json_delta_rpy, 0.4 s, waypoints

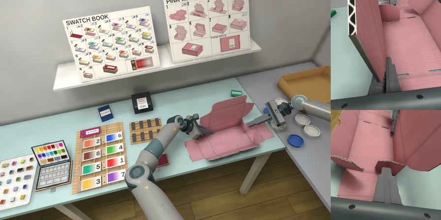R 671 -257 831, 22 74 -63, 97 -10 22, 0. L 718 -50 800, -1 -78 -62, -100 1 0, 3. Base. Camera 117 321 1763, 65 -14 -75, -28 -96 -7

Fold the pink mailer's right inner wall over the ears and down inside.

{"right": {"position": {"x": -8.9, "y": -93.4, "z": 33.6}, "rotation": {"roll": -5.9, "pitch": 9.2, "yaw": 3.2}, "grip": 0.16}, "left": {"position": {"x": -0.8, "y": 0.0, "z": 1.5}, "rotation": {"roll": -0.7, "pitch": 0.1, "yaw": 0.0}, "grip": 0.00}, "base": {"forward": 0.0, "left": 0.1, "turn_left": 0.0}}
